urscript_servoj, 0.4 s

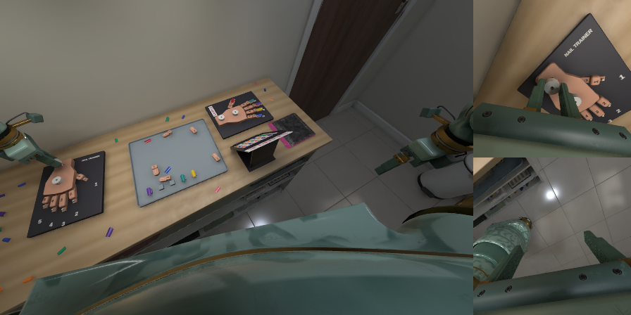R joints -47 56 57 124 115 -123 46, 236 -522 132, 0 0 -100, 0 -100 0, 110. L joints 79 57 -85 50 116 -90 149, 519 555 66, -1 0 -100, -77 -64 1, 26. Torso joints 330. Base. Camera 134 -14 548, 48 -10 -87, -21 -98 0
servoj([-0.8125, 0.9718, 0.9921, 2.1561, 2.0105, -2.1444, 0.8069]) # right
rq_move(0) # right
servoj([1.3705, 1.0031, -1.4914, 0.8775, 2.0219, -1.5666, 2.5999]) # left
rq_move(195) # left
set_torso([0.330])
set_base([0.000, 0.000, 0.0000])

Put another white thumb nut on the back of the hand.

servoj([1.3643, 0.9987, -1.4898, 0.8691, 2.0155, -1.5524, 2.5976]) # left
rq_move(255) # left
